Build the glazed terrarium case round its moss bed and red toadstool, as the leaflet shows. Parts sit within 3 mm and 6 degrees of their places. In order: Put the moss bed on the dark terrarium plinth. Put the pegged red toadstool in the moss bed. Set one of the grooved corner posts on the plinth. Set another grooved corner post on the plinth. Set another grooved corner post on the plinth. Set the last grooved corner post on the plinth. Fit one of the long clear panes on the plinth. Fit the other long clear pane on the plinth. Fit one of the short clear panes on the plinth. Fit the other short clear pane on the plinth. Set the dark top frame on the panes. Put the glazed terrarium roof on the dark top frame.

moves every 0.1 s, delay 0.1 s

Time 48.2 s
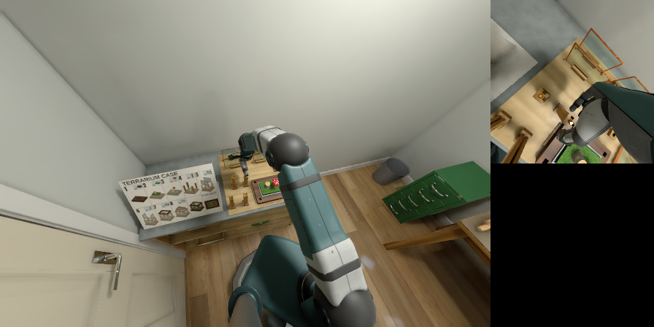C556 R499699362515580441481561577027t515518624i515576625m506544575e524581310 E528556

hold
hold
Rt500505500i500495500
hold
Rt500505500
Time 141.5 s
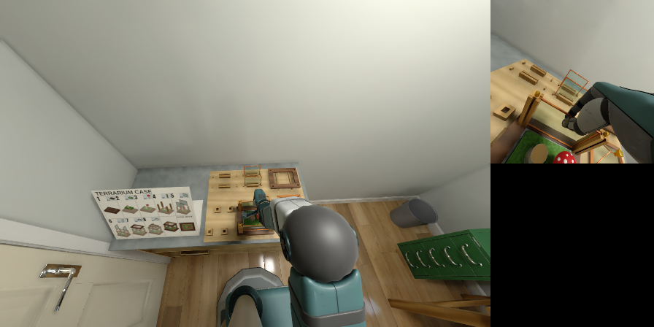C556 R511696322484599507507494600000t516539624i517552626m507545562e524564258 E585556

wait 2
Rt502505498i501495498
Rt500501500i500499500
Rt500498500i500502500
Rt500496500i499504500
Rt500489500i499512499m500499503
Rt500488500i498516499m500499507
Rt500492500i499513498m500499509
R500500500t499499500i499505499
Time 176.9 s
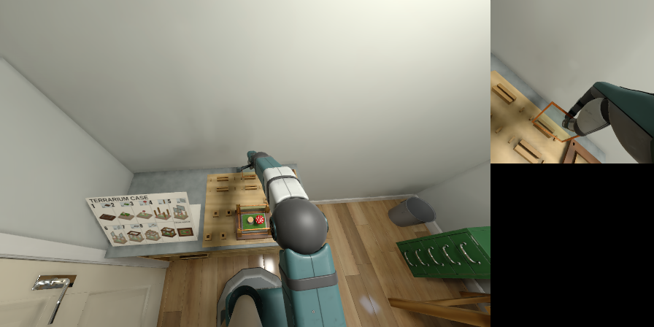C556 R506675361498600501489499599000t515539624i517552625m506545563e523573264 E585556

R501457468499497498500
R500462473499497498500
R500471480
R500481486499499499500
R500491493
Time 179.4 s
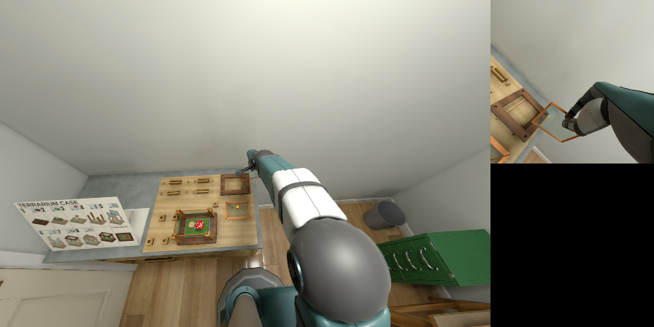C556 R506659350501600500485501599000t515539624i517552625m506545563e523555251 E585556

B504500504
B507500510
B513500518
B518501525
R500500499 B523501533
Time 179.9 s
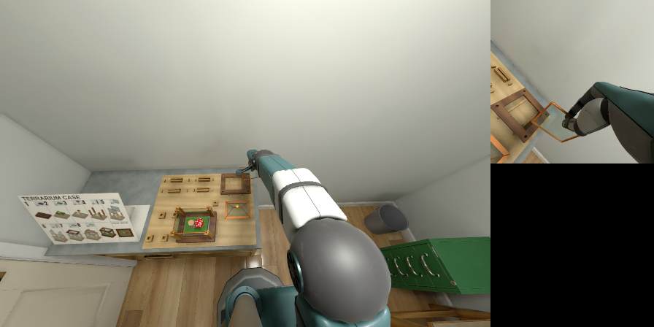C556 R506659350501600500485501599000t515539624i517552625m506545563e524555251 E585556

B529501539
B533501545
R501499500 B538502552
B542502559
Rt502510496i501491497 B545503563
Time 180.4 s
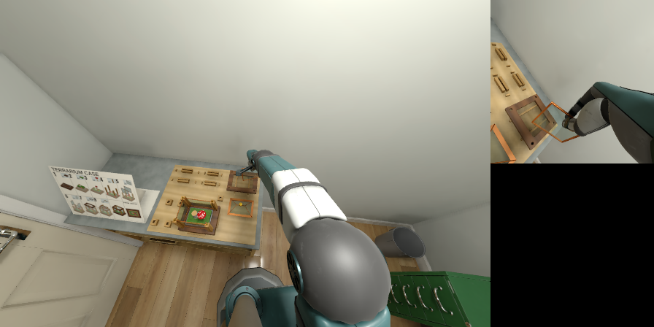C556 R506659350501600500485501599000t515539624i517552625m506545563e524555251 E585556

B549503567
R500500500500499500500 B552504571
B555504575
B557504578
R499500500 B559505580
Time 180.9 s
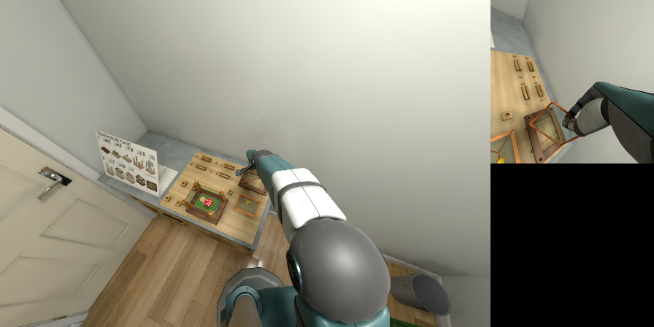C556 R506659350501600500485501599000t516539623i516552626m506545562e524555251 E585556

B560505583
B562505584
B562505583
B562505585
B561505584
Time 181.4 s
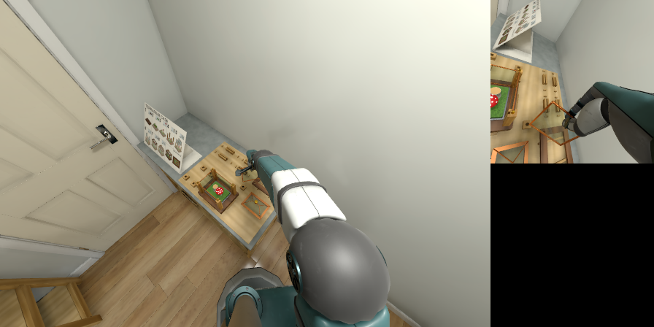C556 R506659350501600500485501599000t516539623i516552626m506545562e523555251 E585556

B561505584
B560505582
B558505578
B556505576
B553505572
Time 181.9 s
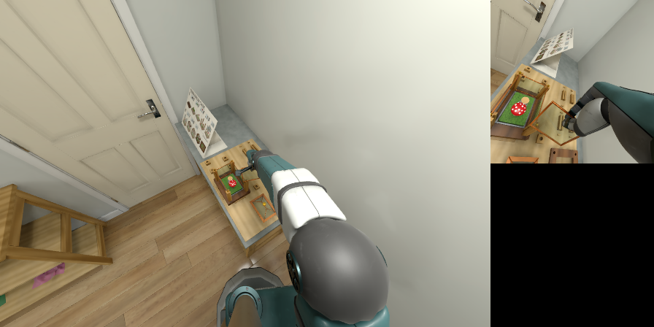C556 R506659350501600500485501599000t516539623i516552626m506545562e522555250 E585556

B549504566
B546504560
R500500500 B543503557
B538503551
B534503545
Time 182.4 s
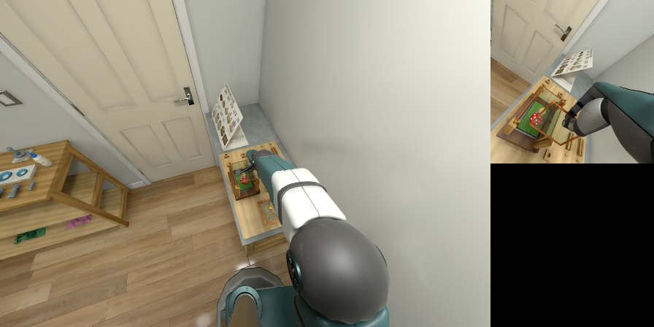C556 R506659350501600500485501599000t516539623i516552626m506545562e523555251 E585556

B530502538
R500499500 B525502529
B520501522
B514501516
R501500499500500500500 B509501511
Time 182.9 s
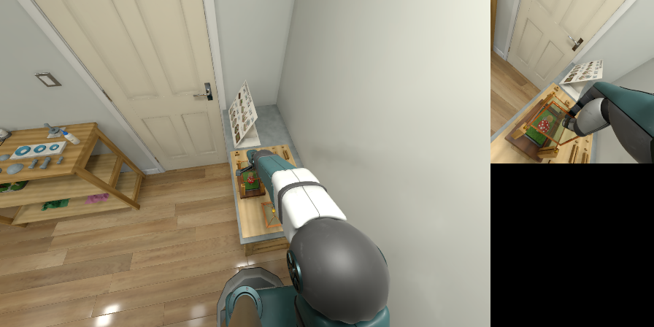C556 R506659350501600500485501599000t516539623i516552626m506545562e524555251 E585556

B504501506
hold
hold
hold
hold
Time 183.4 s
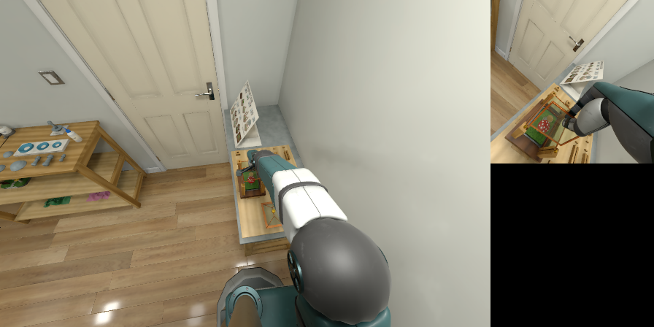C556 R507659350501600500485501599000t516539623i516552626m506545562e524555251 E585556

hold
hold
hold
hold
hold
R506503493502503502500 B500500500
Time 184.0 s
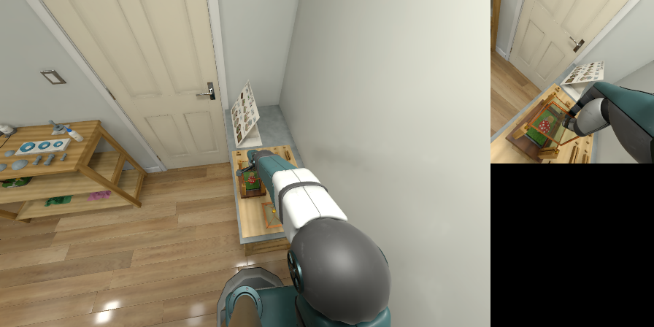C556 R507659350501600500485501599000t516539623i516552626m506545562e524555251 E585556

R511508488504506504500
R509511490503505503500
R504512495
R501509499
hold
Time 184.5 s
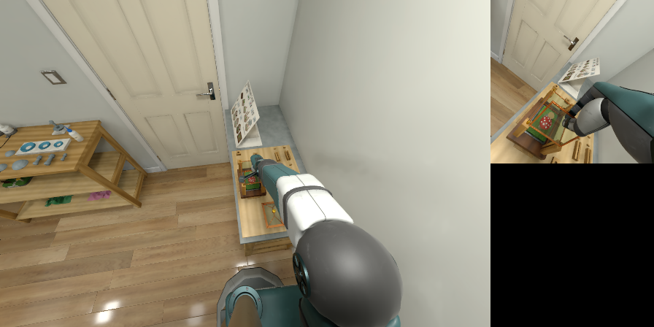C556 R510664346498600503491496600000t516539623i516552626m506545562e525555250 E585556

hold
hold
hold
hold
hold
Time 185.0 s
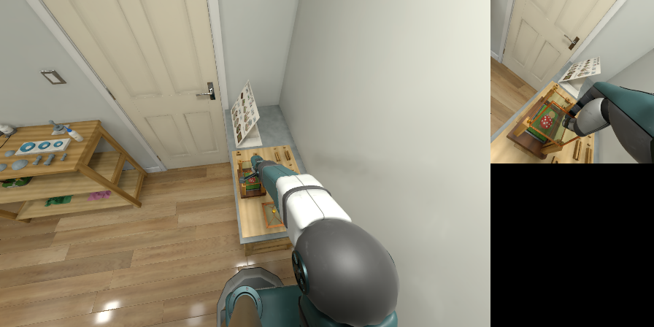C556 R510664346498600503491497600000t516539623i516552626m506545562e525555250 E585556

hold
R500501499507501502500
R501502498512502503500t503509497i502490496
R501502497509501502500
R500502498
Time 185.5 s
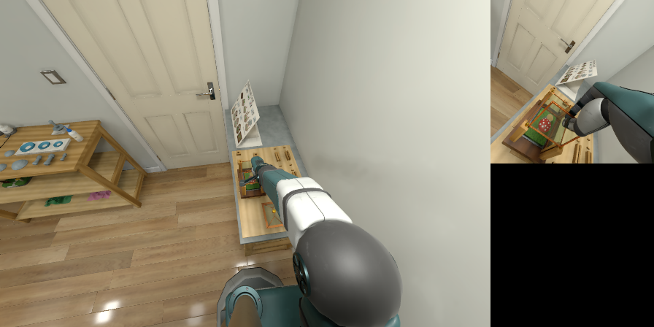C556 R510665346495599514493486599000t516539623i517552625m506545562e525554249 E585556

R500504500
R500505500
R500505500
R500505500
R500504500
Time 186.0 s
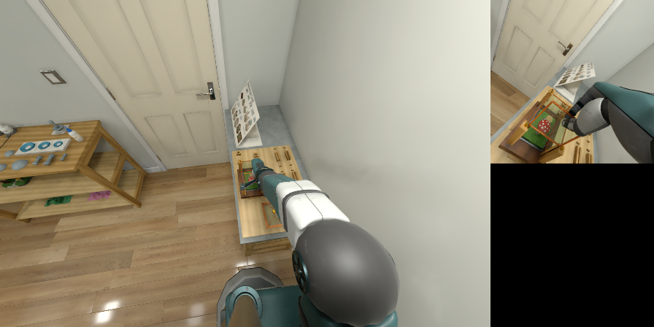C556 R510667346495599515492485599000t516539624i517552625m506545562e525555251 E585556

R500503500
R500503499
R500503499
R500503500
R500503500
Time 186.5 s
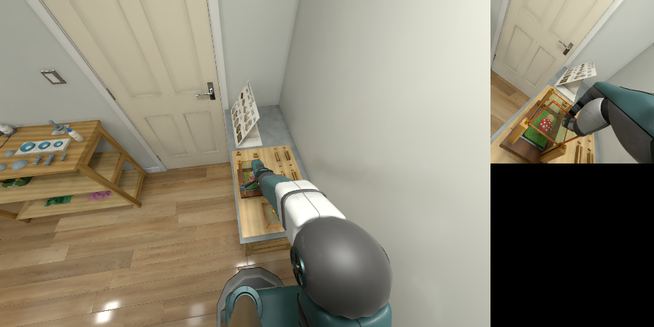C556 R510669346495599515492485599000t516539624i517552625m506545562e525556252 E585556

R500504500
R500504499
hold
hold
hold
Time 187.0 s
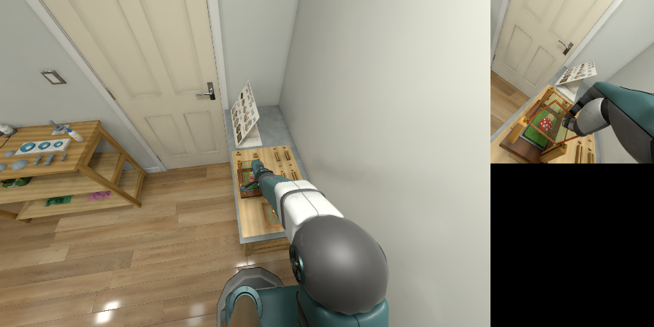C556 R510670346495599515493485599000t516539623i517552625m506545562e525557252 E585556

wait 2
R500499500
R500496499
R500494499
R500492500
R500491500
R500491500
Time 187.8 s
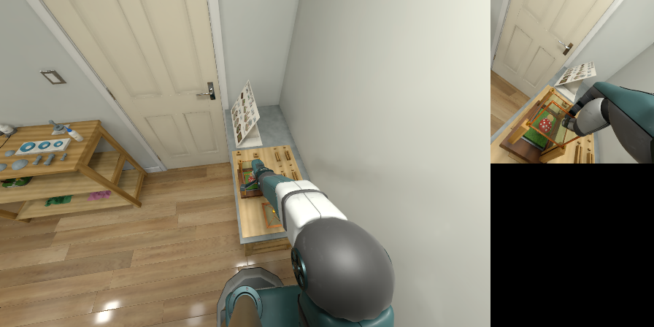C556 R510667346495599515492485599000t516539623i517552625m506545562e525555250 E585556

R500491500
R500491500
R500494500
hold
hold
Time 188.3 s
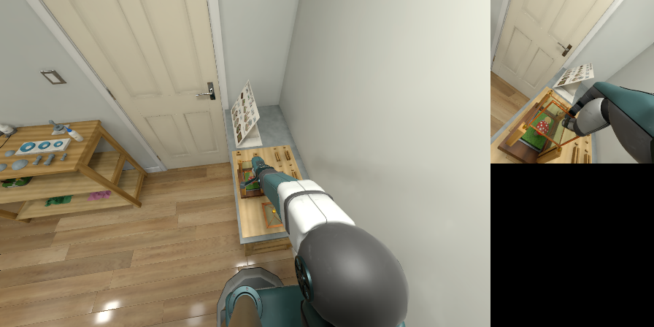C556 R510664346495599515492485599000t516539623i517552625m506545562e526553249 E585556

hold
hold
hold
Rt501509497i501490496
hold
hold
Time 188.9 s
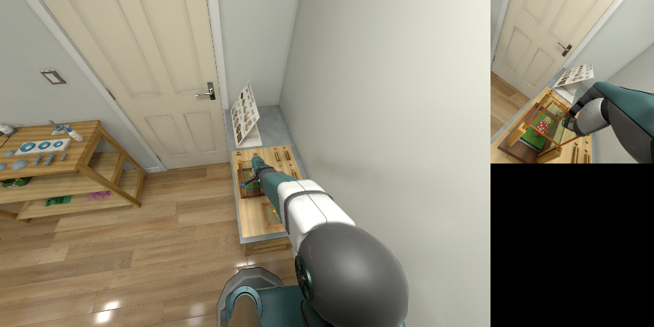C556 R510664346495599515492485599000t516539624i517552625m506545562e526553249 E585556

R501502499500499499500
R502504499
R502504500500499499500
R501503500
R500504500
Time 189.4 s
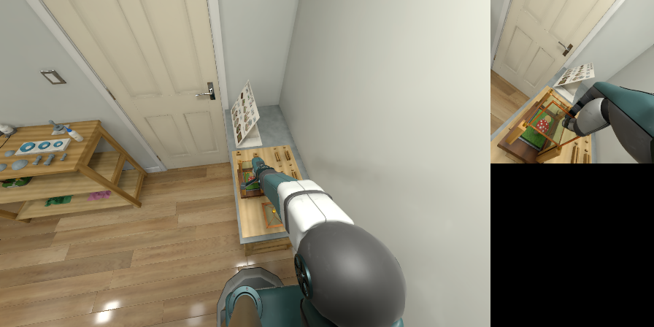C556 R511665346497599515491485598000t516539624i517552625m506545562e526554250 E585556

R500505500
R500505500
R500505500
R500504499
R500503499
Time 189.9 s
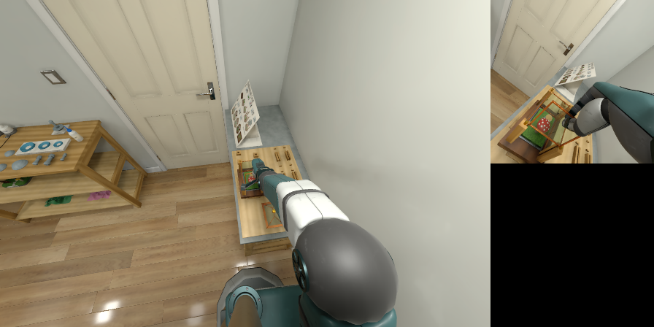C556 R511668346497599515491485598000t516539624i517552625m506545562e525556251 E585556

R500503500
R500503500
R500503500
R500503499
R500503499
